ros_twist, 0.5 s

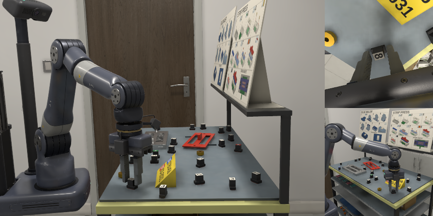R 351 -410 35, 0 0 -100, 76 -65 0, 31. Base. Camera 351 -1225 342, 11 98 -15, 99 -11 -4

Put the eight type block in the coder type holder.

twist: {linear: {x: -0.002, y: 0.000, z: 0.001}, angular: {x: 0.00, y: 0.00, z: 0.00}}
gripper: {position: 0.010}
cmd_vel: {linear: {x: 0.000, y: 0.000}, angular: {z: 0.000}}
